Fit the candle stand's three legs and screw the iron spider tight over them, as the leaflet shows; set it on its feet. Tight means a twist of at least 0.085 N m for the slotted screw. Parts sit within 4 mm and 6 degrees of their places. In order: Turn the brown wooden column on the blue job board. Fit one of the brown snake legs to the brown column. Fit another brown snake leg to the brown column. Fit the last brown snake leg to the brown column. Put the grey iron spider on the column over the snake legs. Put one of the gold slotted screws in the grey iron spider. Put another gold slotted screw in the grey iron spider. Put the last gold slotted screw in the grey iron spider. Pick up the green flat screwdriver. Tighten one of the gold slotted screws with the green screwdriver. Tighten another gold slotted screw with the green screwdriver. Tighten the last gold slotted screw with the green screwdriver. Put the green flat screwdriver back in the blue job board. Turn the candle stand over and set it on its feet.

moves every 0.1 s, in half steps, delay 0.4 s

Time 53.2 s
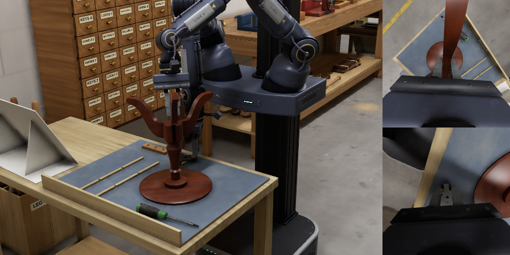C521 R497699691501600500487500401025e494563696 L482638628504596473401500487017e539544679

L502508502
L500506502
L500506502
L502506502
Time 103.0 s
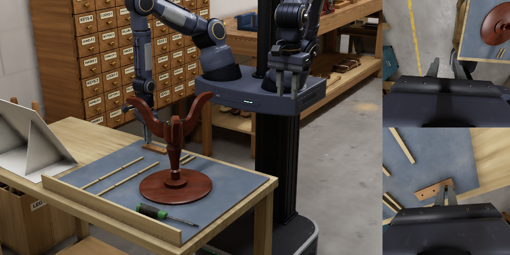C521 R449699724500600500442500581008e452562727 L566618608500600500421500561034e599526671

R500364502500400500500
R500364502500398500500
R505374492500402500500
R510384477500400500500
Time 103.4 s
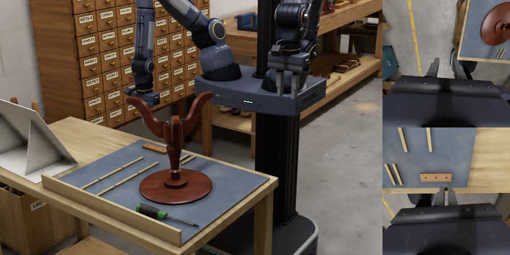C521 R449678724500600500412500547008e459544742 L566618608500600500421500561034e599526671

R522416450502402498500
R533442421502400498500
R543468395500400500500
R550482382498400500500
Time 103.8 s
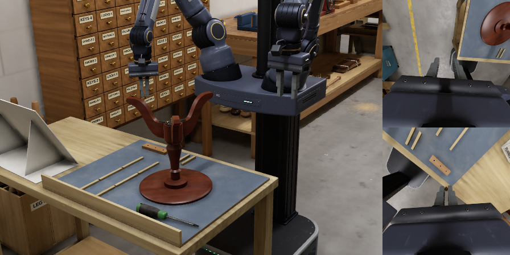C521 R450650724500600499403499476008e471530768 L566618608500600500421500561034e599526671

R555488374498400500500
R555490374498400500500
R555488374500400500500
R553488376500402500500
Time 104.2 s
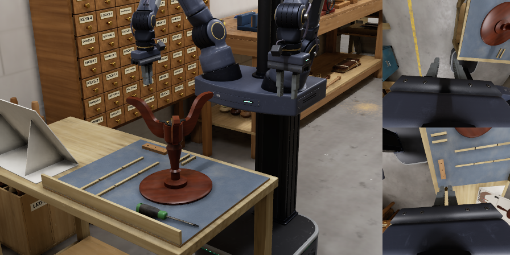C521 R456636709500600501443500418008e473529767 L566618608500600500421500561034e599527671

R553488374498400500500
R550488380498404500500
R552488380498404500500
R550490386498408500500
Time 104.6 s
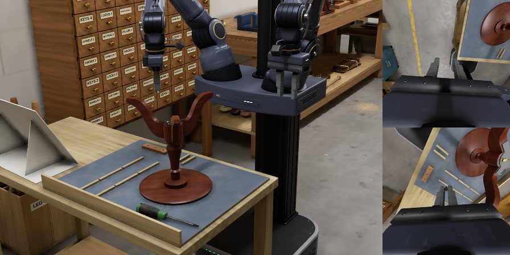C521 R467634682500600501513501401008e466536750 L566618608500600500421500561034e599526671

R540498407498424500500
R530508430500440500500
R515534461498466500500
R507558485498486500500
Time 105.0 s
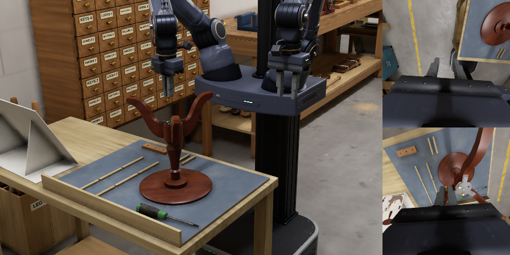C521 R478632655500600501576501435008e464547728 L566618608500600500421500561034e599526671

R500558500
R500540504
R498520504
R500510504
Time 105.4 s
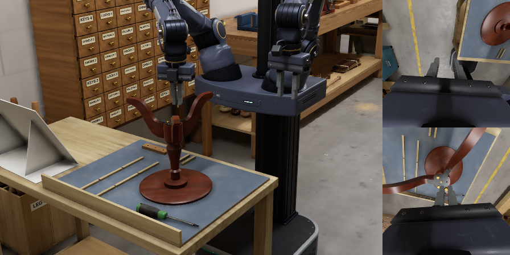C521 R485634639500600501596500473008e468557714 L567619608500600500421500561034e600526671

R500504502
hold
hold
hold
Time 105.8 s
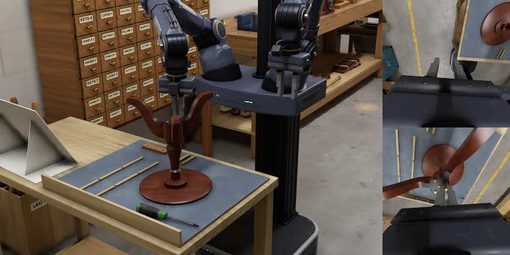C521 R485644639500600500597500475008e467561712 L566618608500600500421500561034e600526671

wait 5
R500498504
hold
hold
hold
hold
R498500502
R498502500
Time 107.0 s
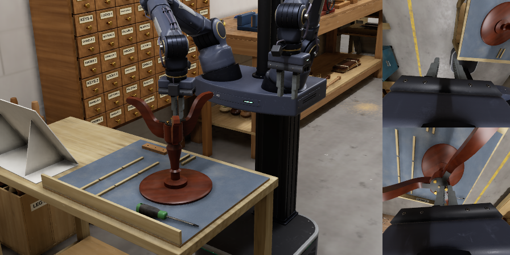C521 R485644639500600500597500474008e467561711 L566619608500600500421500561034e600526671

R498502500
R500502500
R500502502
R500504502
R500506504
R500506504
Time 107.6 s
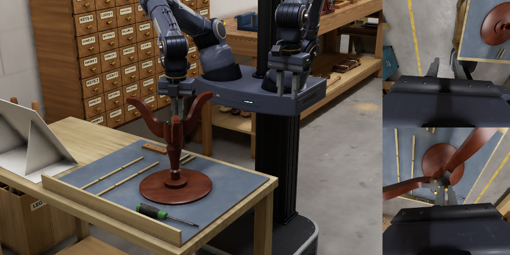C521 R485645639500600500597500474008e466562711 L566619608500600500421500561034e600526671

R500504502
R500504502
R500504502
R498504502
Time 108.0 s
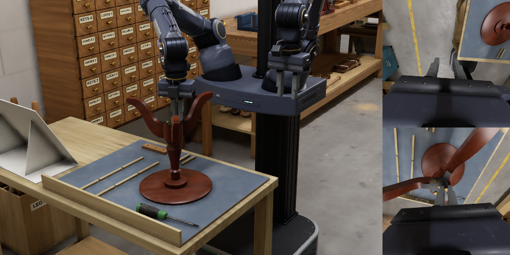C521 R485646639500600500597500474008e466562711 L566619608500600500421500561034e600526671

R500498502
hold
hold
hold
hold
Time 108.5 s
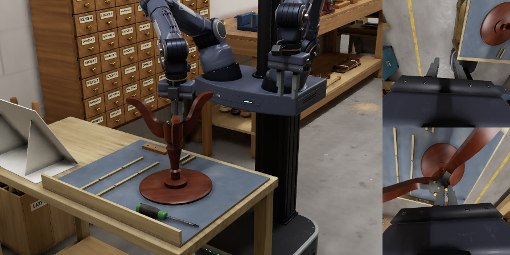C521 R485647639500600500597500474008e466563711 L567618608500600500421500561034e600526671

hold
R498498504500522500500
R498498504500550500500
R498500504500580500500
R498500504500604500500
R498500504500614502500
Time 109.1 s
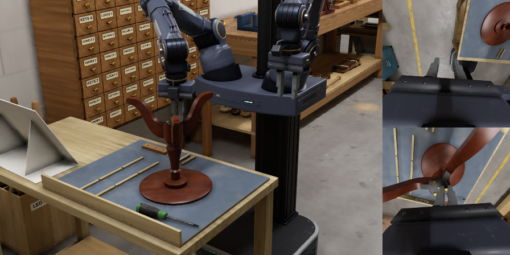C521 R485647639500600500597500474008e466563711 L566619608500600500421500561034e600526671

R500500504500616502500
R500500504500614500500
R500500504500616500500
R500500504500614500500
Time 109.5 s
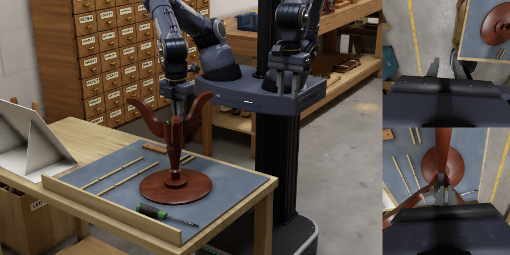C521 R485647639501600500570500429008e469560710 L567618608500600500421500561034e600526671

R500500504500616500500
R500500504502616500500
R500500502502618500500
R500500502500614500500
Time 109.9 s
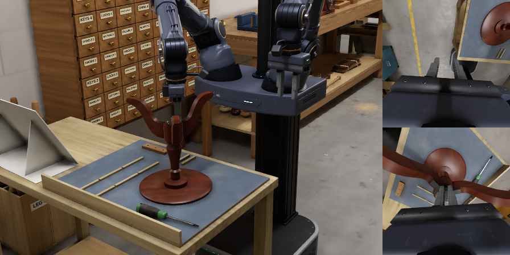C521 R485647639500600500493500400008e474556710 L567619608500600500421500561034e599526671

R500500502500616500500
R500500502500618500500
R500500502500616500500
R500500502500616500500
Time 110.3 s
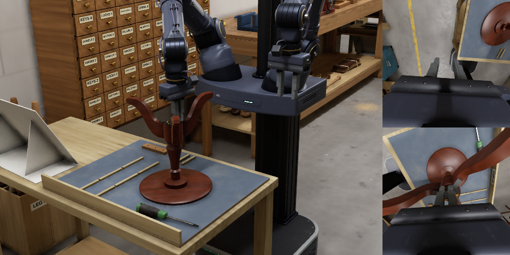C521 R485647639500600500421500439008e481552709 L567619608500600500421500561034e599526671

R500500502500614500500
R500500502500614500500
R498500502500616500500
R498500502500616502500
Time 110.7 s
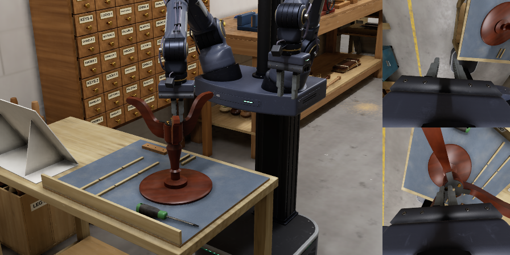C521 R485647639500600500402500520008e488550707 L567618608500600500421500561034e599526671

R498500502500616502500
R498502502500618502500
R498502502500616500500
R498502502500616502500
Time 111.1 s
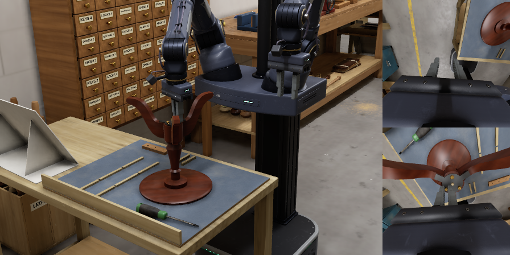C521 R485647639500600500450500587008e495549706 L567619608500600500421500561034e599526671

R498502502500614502500
R498502502500614502500
R498502502498612502500
R498502502500594502500
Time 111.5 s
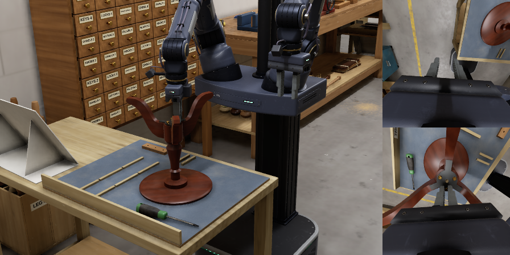C521 R485647639500600500532499595008e502549704 L567618608500600500421500561034e599526671

R498502504500568502500
R498502504500536500500
hold
hold
